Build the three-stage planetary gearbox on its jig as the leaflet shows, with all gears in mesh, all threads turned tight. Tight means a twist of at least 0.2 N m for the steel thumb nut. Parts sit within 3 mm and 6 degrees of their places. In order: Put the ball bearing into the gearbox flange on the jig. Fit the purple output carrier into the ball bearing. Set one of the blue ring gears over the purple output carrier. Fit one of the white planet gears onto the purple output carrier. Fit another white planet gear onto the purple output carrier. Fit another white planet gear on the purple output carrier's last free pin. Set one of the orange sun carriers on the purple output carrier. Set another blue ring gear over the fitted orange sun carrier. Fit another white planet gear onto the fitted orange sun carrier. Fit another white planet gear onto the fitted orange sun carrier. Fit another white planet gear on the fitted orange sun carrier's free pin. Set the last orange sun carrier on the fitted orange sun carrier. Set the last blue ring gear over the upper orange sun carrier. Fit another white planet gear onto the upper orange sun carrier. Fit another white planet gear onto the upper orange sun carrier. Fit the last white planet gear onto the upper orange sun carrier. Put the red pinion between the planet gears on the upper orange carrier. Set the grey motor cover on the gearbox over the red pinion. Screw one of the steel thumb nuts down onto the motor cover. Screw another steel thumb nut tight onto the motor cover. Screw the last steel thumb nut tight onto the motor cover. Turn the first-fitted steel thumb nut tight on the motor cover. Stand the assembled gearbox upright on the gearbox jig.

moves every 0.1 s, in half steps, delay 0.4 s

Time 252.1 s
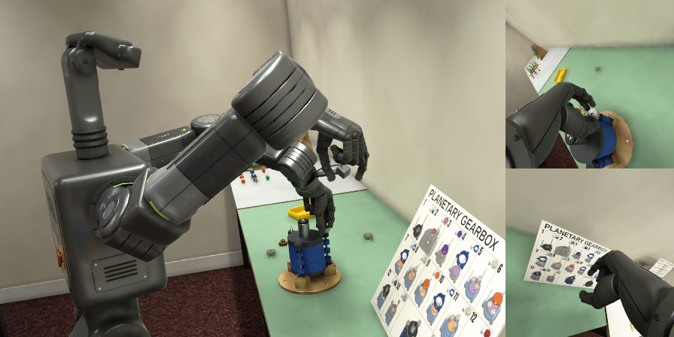C515 R538570490500600500594500467022t515522624i515572626m506544574r490540566l478539559e508524420 L533624565500600500460500408028t515475625i524432626m507432626r490460566l479461559e466563596

L499498501500510500500t500496499i499502499m500502499
L497498500500516500500t501491498i499503499m500504498r500500499l500500499
L497498500500524500500t501485496i499504498m499504497r500500497l500500497
L497498500500546500500t501485496i499506498m499505497l501500497
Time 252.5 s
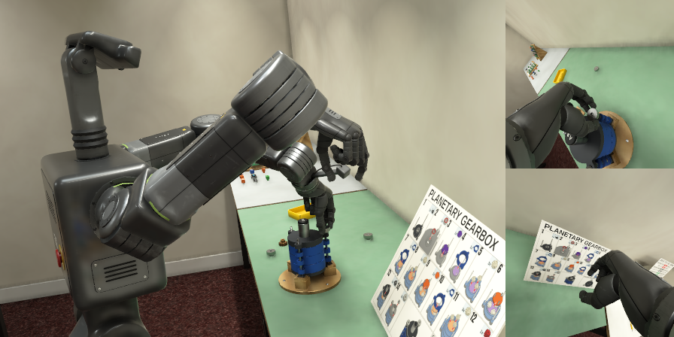C515 R538570490500600500595500467022t515522624i515572626m506544574r490540566l478539559e508524419 L533624565500600500459500409021t515473625i524437626m507437626r490460566l479461559e466563596

L497498503500568500500r500500497e460492550
L497498503499594499500t500487497m500506498r500500497l501499498
L497496503499610499500l500500498e436500566
L496496502499612499500r500500497l500500498
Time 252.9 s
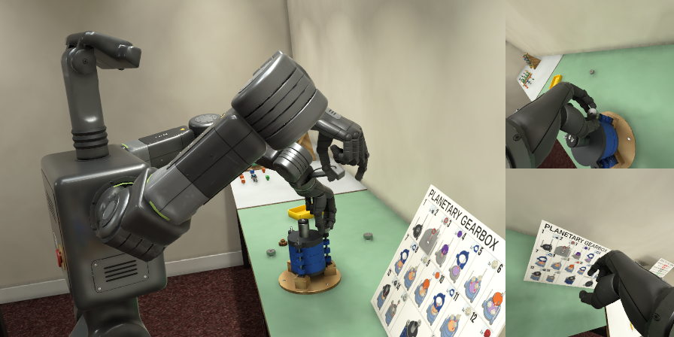C515 R538570490500600500595500467022t515522624i515572626m506544574r490540566l478539559e508524420 L533624565500600500446500416019t515472625i524438626m506438625r490460564l478460558e464563598

L497498500499604499500r500499497l500500498e450494541
L497498500499596499500
L497496500499586499500r500499498l500499498
L497498500499580499500
